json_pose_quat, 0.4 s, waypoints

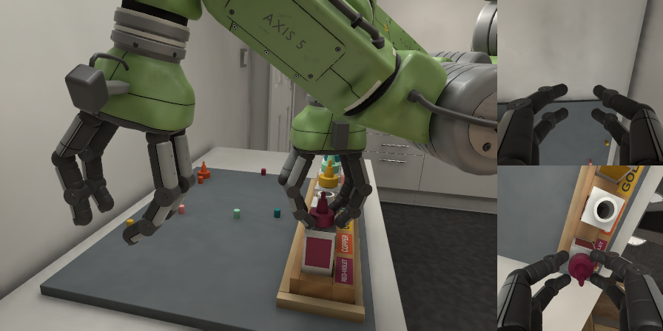R 413 193 144, 0 0 -100, -94 -34 0, 27, tips 18 -22 146, 18 21 147, -18 21 147, -18 -21 147. L 596 384 207, 23 8 -97, 97 4 24, 33, tips 18 24 147, 18 -24 147, -18 -24 146, -18 24 147. Base. Camera 403 651 355, 23 -92 -31, -97 -25 2
{"right": {"position": [0.413, 0.193, 0.144], "rotation": [0.000, 0.819, -0.574, -0.002], "gripper": 0.027, "thumb": [0.018, -0.022, 0.146], "index": [0.018, 0.021, 0.147], "middle": [-0.018, 0.021, 0.147], "ring": [-0.018, -0.021, 0.147]}, "left": {"position": [0.596, 0.384, 0.207], "rotation": [0.057, 0.683, 0.720, 0.111], "gripper": 0.033, "thumb": [0.018, 0.024, 0.147], "index": [0.018, -0.024, 0.147], "middle": [-0.018, -0.024, 0.146], "ring": [-0.018, 0.024, 0.147]}, "base": [0.000, 0.000, 0.000]}

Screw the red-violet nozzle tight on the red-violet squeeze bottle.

{"right": {"position": [0.414, 0.193, 0.144], "rotation": [0.002, 0.835, -0.550, -0.002], "gripper": 0.024, "thumb": [0.018, -0.020, 0.146], "index": [0.018, 0.018, 0.147], "middle": [-0.018, 0.018, 0.147], "ring": [-0.018, -0.018, 0.147]}, "left": {"index": [0.018, -0.025, 0.147]}}
